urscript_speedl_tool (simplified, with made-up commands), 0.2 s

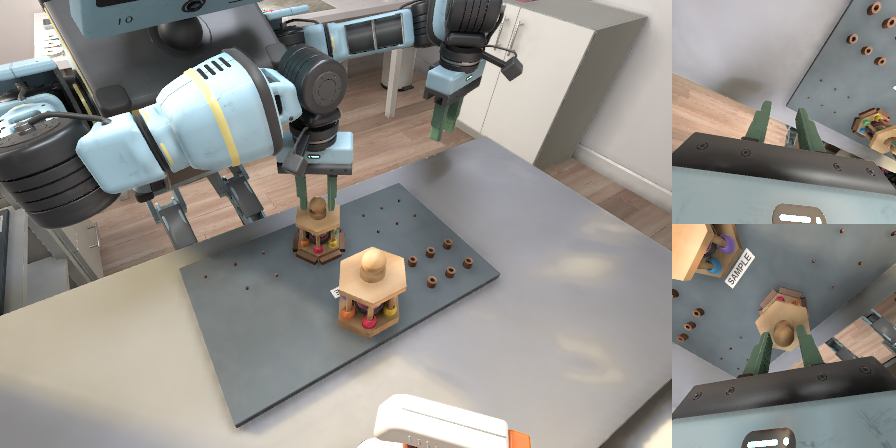R -29 410 464, 0 100 0, -100 0 3, 35. L 204 365 620, 0 100 0, -69 0 -72, 35. Base. Camera 531, 0 71 71, 100 -1 0

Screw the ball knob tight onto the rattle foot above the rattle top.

right: speedl(in_tool([0.000, 0.000, 0.000, 0.01, -0.02, -2.00]), a=5)
right: rq_move(173)
left: speedl(in_tool([0.000, 0.000, 0.000, 0.00, 0.00, 0.00]), a=5)
left: rq_move(174)
set_base([0.000, 0.000, 0.00])
